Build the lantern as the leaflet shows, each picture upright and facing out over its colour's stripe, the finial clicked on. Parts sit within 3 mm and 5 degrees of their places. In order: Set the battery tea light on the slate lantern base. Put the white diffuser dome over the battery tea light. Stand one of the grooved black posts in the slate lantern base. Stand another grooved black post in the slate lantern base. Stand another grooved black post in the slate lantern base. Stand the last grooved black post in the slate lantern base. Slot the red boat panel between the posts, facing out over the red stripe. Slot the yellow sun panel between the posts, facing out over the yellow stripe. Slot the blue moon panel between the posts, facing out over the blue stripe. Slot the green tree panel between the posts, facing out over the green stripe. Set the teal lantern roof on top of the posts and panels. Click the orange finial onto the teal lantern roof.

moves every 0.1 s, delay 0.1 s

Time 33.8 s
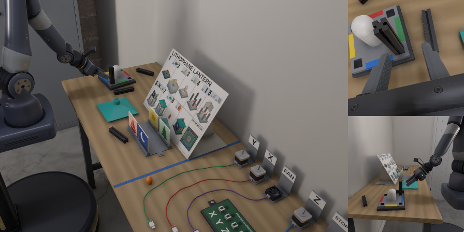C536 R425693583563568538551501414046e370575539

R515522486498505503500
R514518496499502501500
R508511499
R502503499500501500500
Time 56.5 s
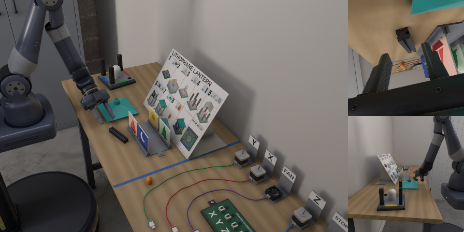C536 R438704511554565447570500572045e393583536

R511514488
R511514487501500500485
R510513488
R508509491
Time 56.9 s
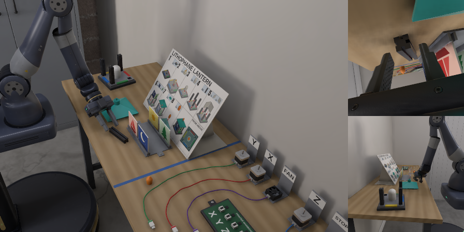C536 R443710506554566447570500571031e402588534

R505506494
R502503497
R501501499
hold
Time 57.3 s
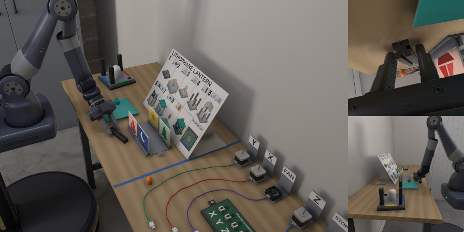C536 R445712504554566447570500572030e404589533

hold
R499500499500500500479
hold
hold
R500499500
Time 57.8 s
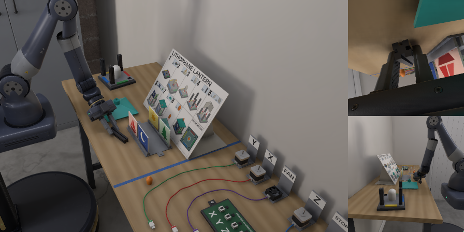C536 R445712504554566447570500572020e404589533

hold
hold
hold
R500489500500500499500
R500478502501501499500
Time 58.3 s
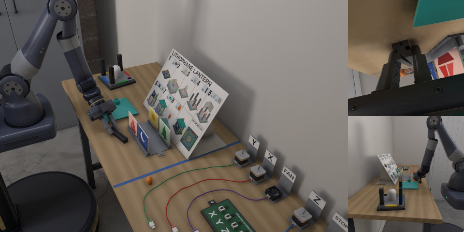C536 R445711504554566447570500571019e403588532

R500468509504503496500
R501462517508506493500
R501458526512508490500
R502460532515510487500
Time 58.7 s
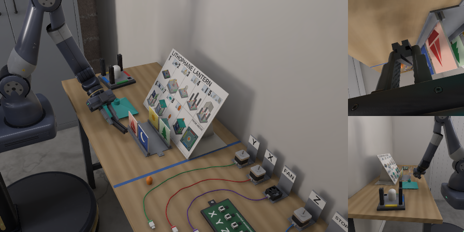C536 R445696510556566450574488566019e383577530

R502465536517511487500
R503472538519511489500
R504480540521512491500
R504488540521511493500
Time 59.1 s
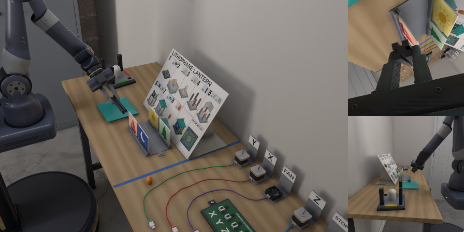C536 R446682526559569458579459546019e369573528

R503494541522511494500
R503499541522511495500
R504501542522511497500
R503501541522511498500
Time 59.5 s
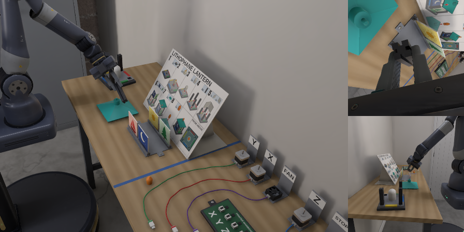C536 R447680545558576472581443515019e367573529

R503500541523511498500
R503500542523510498500
R503500542522510499500
R503500542523511500500
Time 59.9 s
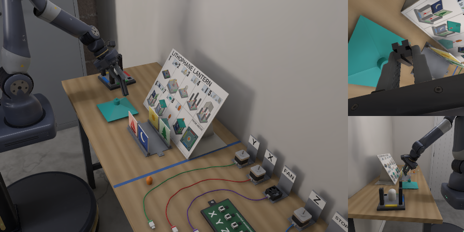C536 R447680563556582490580443481019e368573532

R503500542523511500500
R502499541523511501500
R502499542523511502500
R503498542522511502500
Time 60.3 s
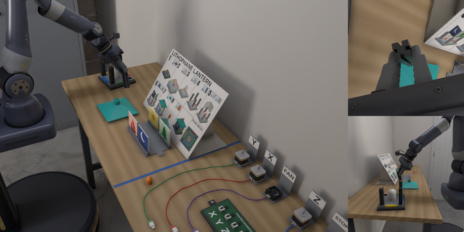C536 R448680582554584509575457450019e371574536

R503499542522510502500
R503500542522510503500
R503501540522510503500
R502504537520510503500
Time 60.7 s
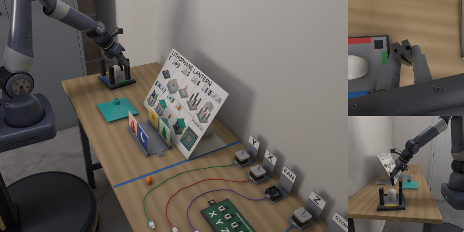C536 R449680601552581527566482427019e374577541

R501510527515507503500
R500514518510505502500
R500513508505502501500
R500511502
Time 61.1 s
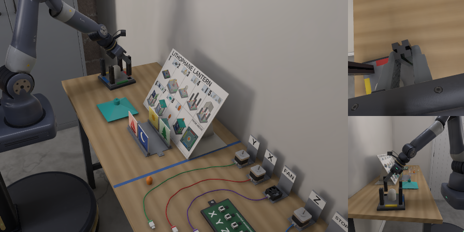C536 R449685612552577537559500419019e378580547

R500506499501500500500
hold
hold
hold
